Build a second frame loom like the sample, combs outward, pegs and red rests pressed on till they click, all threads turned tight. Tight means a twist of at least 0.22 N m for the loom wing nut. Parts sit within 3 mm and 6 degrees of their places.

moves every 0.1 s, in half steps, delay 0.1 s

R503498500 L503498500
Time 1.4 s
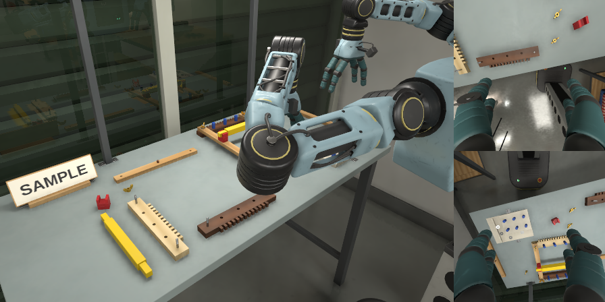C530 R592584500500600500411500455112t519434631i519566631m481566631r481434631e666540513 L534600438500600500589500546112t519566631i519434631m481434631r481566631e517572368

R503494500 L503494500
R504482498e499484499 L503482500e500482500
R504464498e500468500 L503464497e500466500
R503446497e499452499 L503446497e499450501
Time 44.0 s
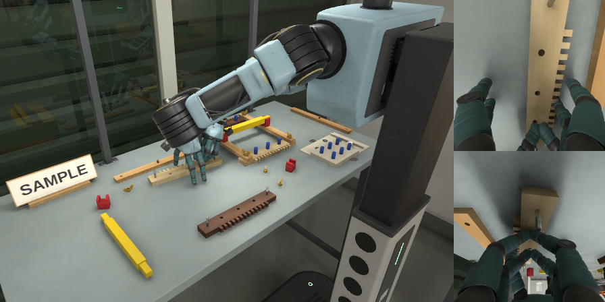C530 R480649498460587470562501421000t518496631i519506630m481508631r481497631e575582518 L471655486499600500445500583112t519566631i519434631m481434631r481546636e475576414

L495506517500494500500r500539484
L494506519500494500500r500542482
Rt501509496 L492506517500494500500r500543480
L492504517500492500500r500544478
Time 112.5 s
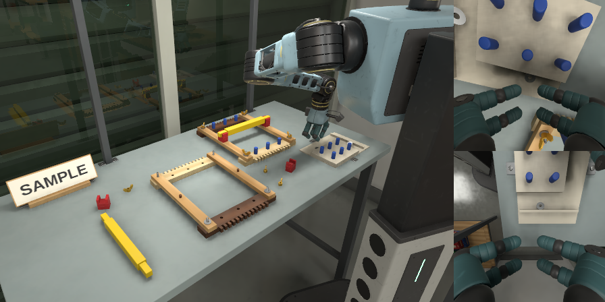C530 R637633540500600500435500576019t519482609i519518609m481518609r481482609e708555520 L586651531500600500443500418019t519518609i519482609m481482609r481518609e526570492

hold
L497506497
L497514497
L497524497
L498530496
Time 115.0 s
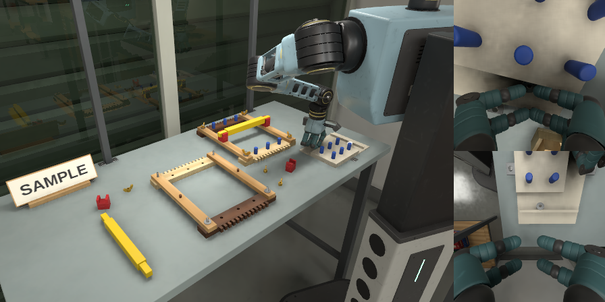C530 R637633540500600500435500576019t519482609i519518609m481518609r481482609e708555520 L585660531500600499442500418008t519512609i519488609m481493608r481507608e528574491

R474518498 L504470496
R453536498 L504440496
R440554497 L500414497m500501499r500499499
R446570497 L497398497i500504498m500501500
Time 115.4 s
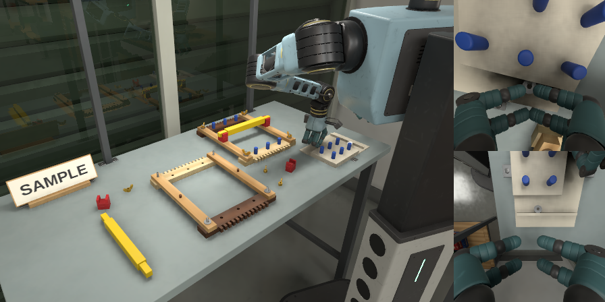C530 R633637540500600500435500576019t519482609i519518609m481518609r481482609e702559524 L586654531500600500443500418008t519512609i519488609m481493607r481506608e525570492

R462576497 L496396499
R481564497 L486404498500496500500i500505497m500502499r500498499
R493548496 L469418499500492500500
R498526496 L433444499499482501500
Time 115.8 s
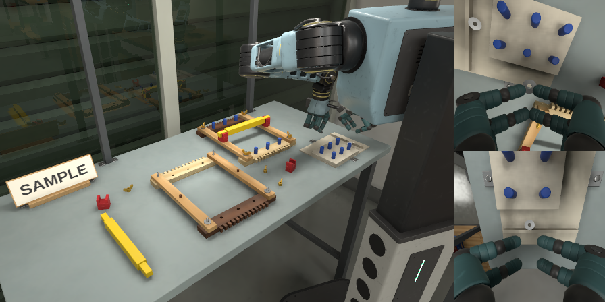C530 R626648540501600499435501576019t519482609i519518609m481518609r481482609e696564526 L585639531500600500443501418008t519512609i519488609m481493608r481507608e522564492

L400470500499472501500
L368490502499460501500
L350498501500450500500
L342500501500444500500i500504498m500501500r500499500
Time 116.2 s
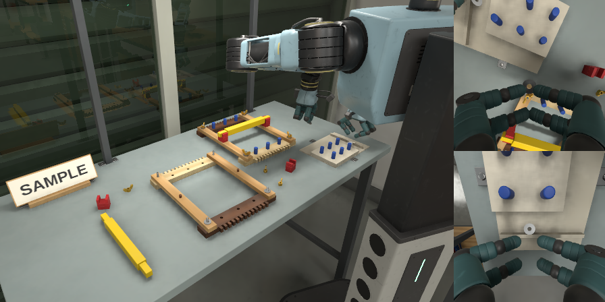C530 R626651539500600500435500576019t519482609i519518609m481518609r481482609e695565526 L571632531500600500455500410008t519512609i519488609m481493608r481507608e510560487

L340500500500444500500t500498499
L349498500499450501500
L364498500499458501500m500501499r500499499
L395498502499470501500m500500499
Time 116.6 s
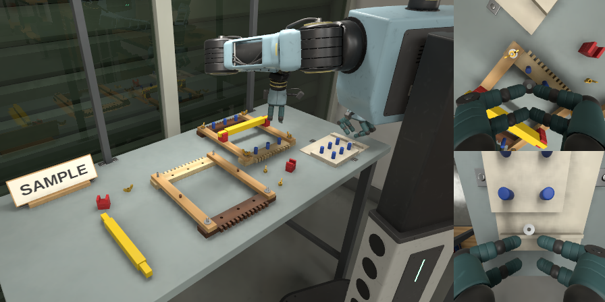C530 R626651539500600500435500576019t519482609i519518609m481518609r481482609e695565526 L544632532500600500486500401008t519512609i519488610m481493608r481507608e497558474

L428500502501480501500
L463500499501490501500
hold
L497500497
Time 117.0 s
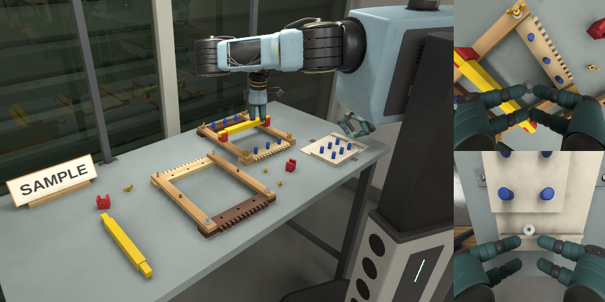C530 R626651539500600500435500576019t519482609i519518609m481518609r481482609e695565526 L529632532500600500501500400008t519512609i519488610m481493608r481507608e492556468

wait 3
L501498499
L503498500
hold
hold
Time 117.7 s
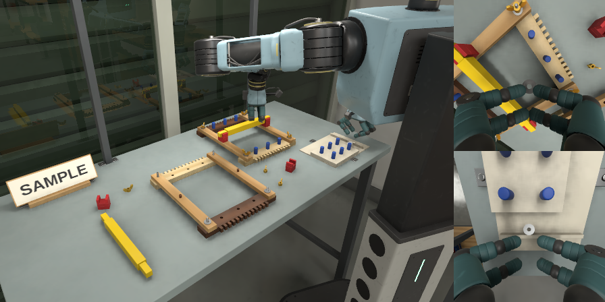C530 R626651539500600500435500576019t519482609i519518609m481518609r481482609e695565526 L528633532500600500501500400008t519512609i519488610m481493608r481507608e492556467

hold
R501506499
R504514498
R504524498500502500500
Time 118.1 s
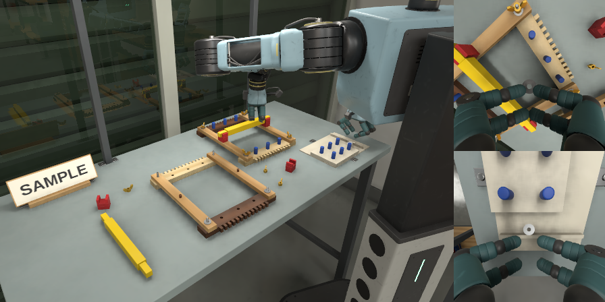C530 R626651540500600500435500576019t519482609i519518609m481518609r481482609e695565526 L528632532500600500501500400008t519512609i519488610m481493608r481507608e492556468

R504530498
R503534497
R500532497
R500530497
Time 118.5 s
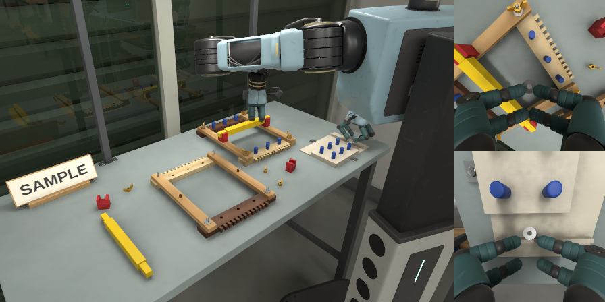C530 R627657540500600500436500577019t519482609i519518609m481518609r481482609e694568526 L529632532500600500501500400008t519512609i519488610m481493608r481507608e492556468

R500524497
R501516499
hold
hold
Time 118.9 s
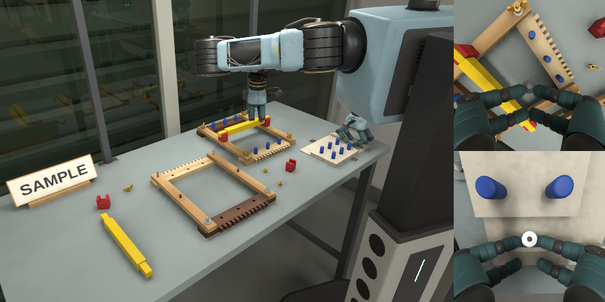C530 R627660539500600500436500577019t519482609i519518609m481518609r481482609e693569526 L528632532500600500501500400008t519512609i519488610m481493608r481507608e492556468

Rt500505500i500495500m500495500r500505500
hold
Rt500505500i500495500m500495500r500505500
Rt500505500i500495500m500495500r500505500
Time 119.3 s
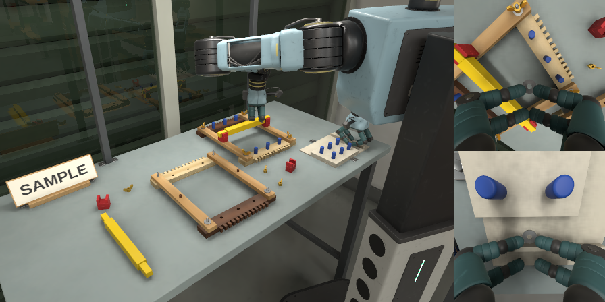C530 R627660539500600500436500577011t519486609i519514609m481514609r481486609e693569526 L528633532500600500501500400008t519512609i519488610m481493608r481507608e492556468

Rt500505500i500495500m500495500r500505500
Rt500499500i500500501m500495500r500505500
Rt500499499i500500499m500495500r500505500
Rm500495500r500505500 L501500499
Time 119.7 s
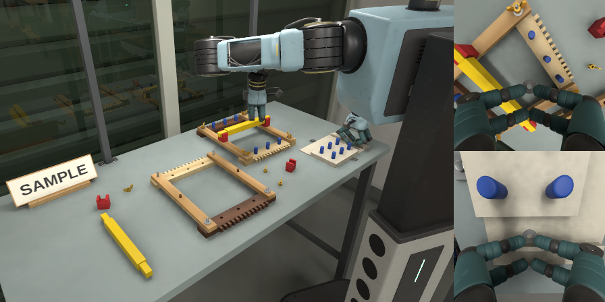C530 R627660539500600500436500577009t519487610i519513610m481509609r481491609e693569526 L529632532500600500501500400008t519512609i519488610m481493608r481507608e492556468

Rt500501500i500499500m500500499r500500499
Rt500503499i500496498m500499498r500501498
Ri500495498m500498498r500502498
hold
hold
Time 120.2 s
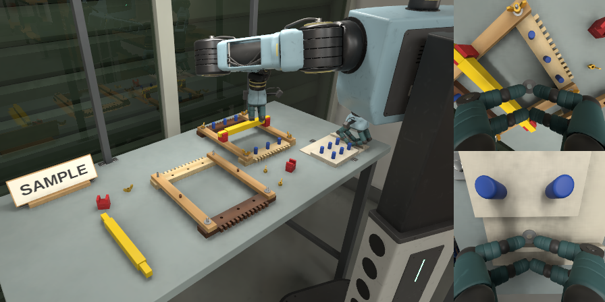C530 R627660539500600500436500577009t519487609i519513609m481507608r481493608e693569526 L529633532500600500501500400008t519512609i519488610m481493608r481507608e492556468

R501488499
R501470499
R501442499
R500418500
R494408500i500496497
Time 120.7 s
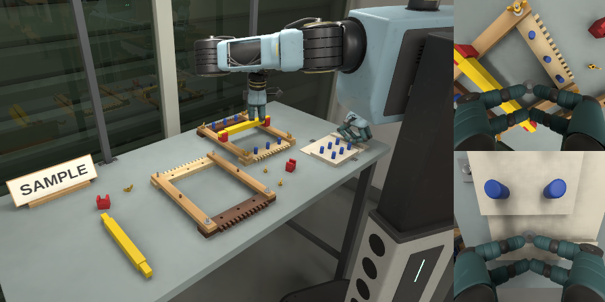C530 R627656540500600500436500577009t519487609i519513609m481506608r481493608e694568526 L529633532500600500501500400008t519512609i519488610m481493608r481507608e492556468

R482410505t500503498i500495497
R455430510
R424448520
R392462529i500496497m500499499r500501499
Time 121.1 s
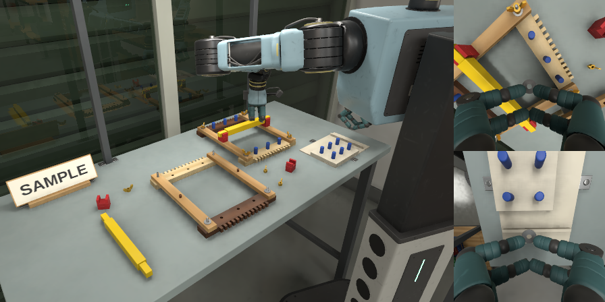C530 R622641541500600500436500577009t519487609i519513609m481506608r481493608e692562529 L529632532500600500501500400008t519512609i519488610m481493608r481507608e492556468

R371466537t500502499i500497498r500500499
R367468536
R378472532
R408478524r500501500
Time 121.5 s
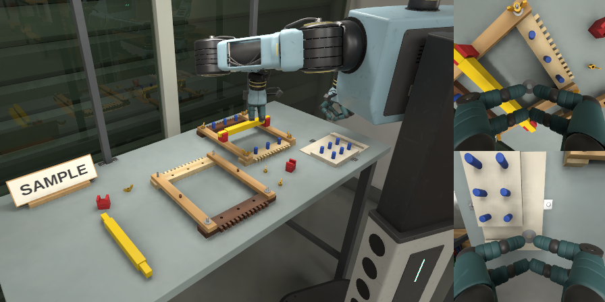C530 R604636546501600499436501577009t519487609i519513609m481506608r481493608e677563534 L529633532500600500501500400008t519512609i519488610m481493608r481507608e492556468

R437484516
R468490508t500503498i500496497r500502499
hold
Rt500502499i500497498r500501500
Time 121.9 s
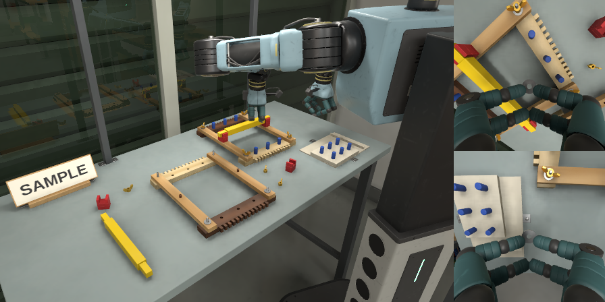C530 R590633550501600500436501577009t519487609i519513609m481506608r481493608e664563535 L528633532500600500501500400008t519512609i519488610m481493608r481507608e492556468

hold
hold
hold
hold
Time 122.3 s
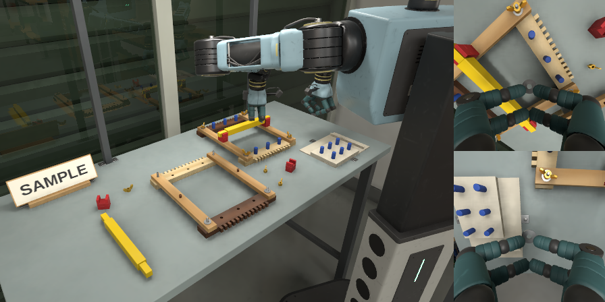C530 R590633550500600500436500577009t519487609i519513609m481506608r481493608e664563535 L528633532500600500501500400008t519512609i519488610m481493608r481507608e492556468

R504500498
hold
R504500498
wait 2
B500503502
B501510510
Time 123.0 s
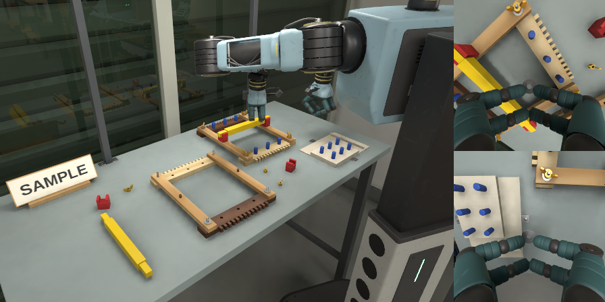C530 R591633550500600500436500577009t519487609i519513609m481506608r481493608e664563535 L528633532500600500501500400008t519512609i519488610m481493608r481507608e492556468

B502522521
B503534532
B503544540
B504552548
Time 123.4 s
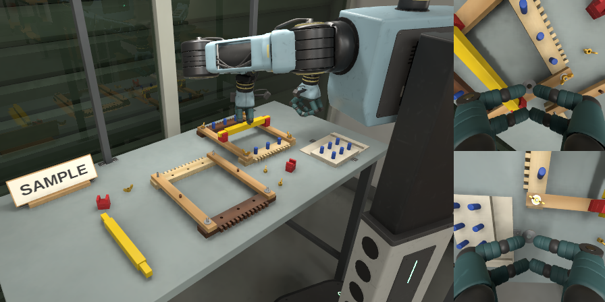C530 R574633546500600500431500572009t519487609i519513609m481506608r481493608e651563536 L513632524499600500508500400008t519512609i519488610m481493608r481507608e483556459

B504557553
B504560556
B503561556
B503559554
